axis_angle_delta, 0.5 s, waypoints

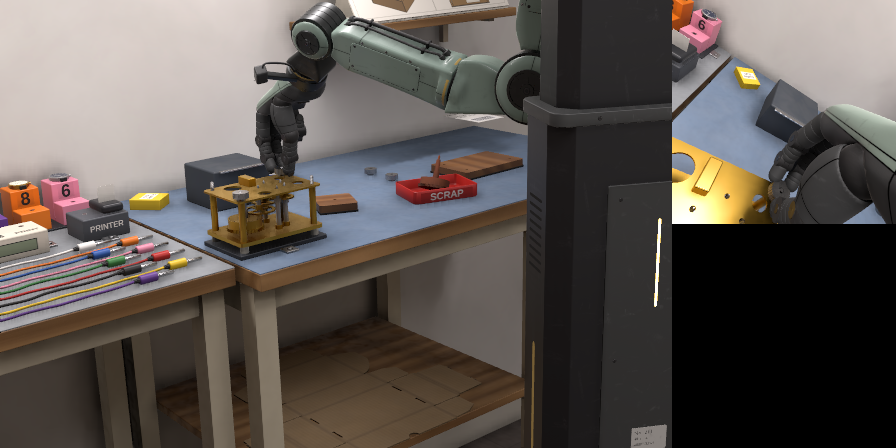R 413 384 112, 1 1 -100, 95 32 1, 13, tips 15 41 148, 31 72 149, 8 74 150, -13 52 68. Base. Camera -1269 537 510, 95 -14 -29, -15 -99 -4

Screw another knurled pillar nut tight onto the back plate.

position: 0.0 -0.1 0.0; rotation: -0.04 0.06 -1.00 8.9; gripper: 0.0; thumb: 1.2 2.3 -0.8; index: -0.2 -1.0 -0.4; middle: -0.1 -1.2 -0.5; ring: 0.0 0.0 0.0
base: 0.0 0.0 0.0
